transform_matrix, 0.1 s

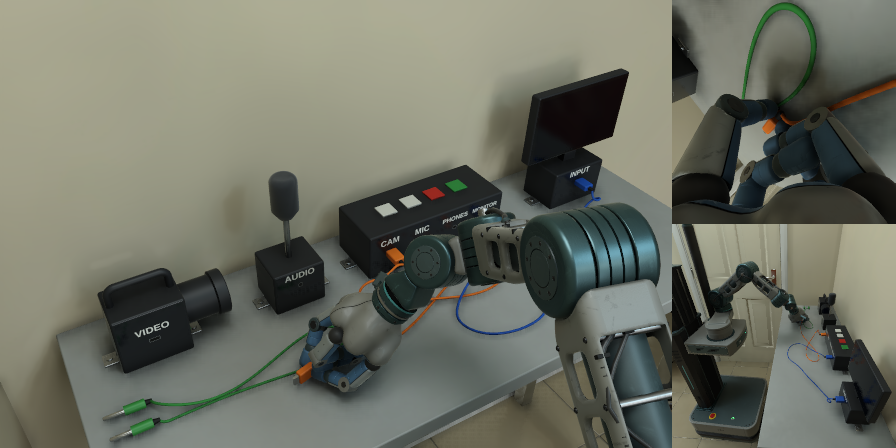R 516 273 12, 24 58 -78, -95 -2 -31, 4, tips 0 -23 160, -15 0 129, 0 0 148, 22 0 96. Base. Camera -98 526 785, 72 -34 -60, -44 -90 -2
matrix: 0.199 -0.949 0.245 0.516 -0.815 -0.021 0.579 0.273 -0.544 -0.315 -0.778 0.012; gripper: 0.004; thumb: 0.000 -0.023 0.160; index: -0.015 0.000 0.129; middle: 0.000 0.000 0.148; ring: 0.022 0.000 0.096
base: 0.000 0.000 0.000

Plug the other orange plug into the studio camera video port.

matrix: 0.198 -0.949 0.244 0.516 -0.815 -0.021 0.579 0.273 -0.544 -0.314 -0.778 0.012; gripper: 0.000; thumb: 0.000 -0.009 0.154; index: -0.018 0.000 0.127; middle: 0.000 -0.010 0.141; ring: 0.023 0.000 0.098
